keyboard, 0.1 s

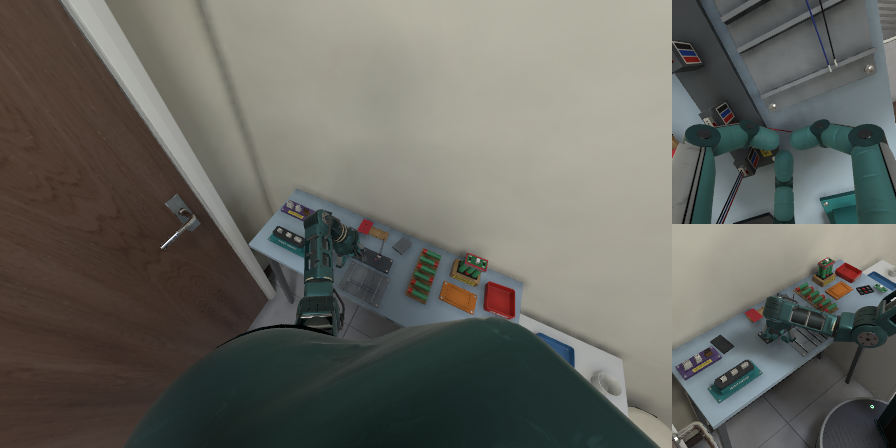R 36 793 412, 7 100 1, -99 7 -14, 13, tips 0 -14 136, 13 8 136, -13 8 137. Base. Head -35 55. Camera 824, 0 82 57, 100 0 0

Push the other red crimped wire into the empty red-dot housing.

> s1 e2
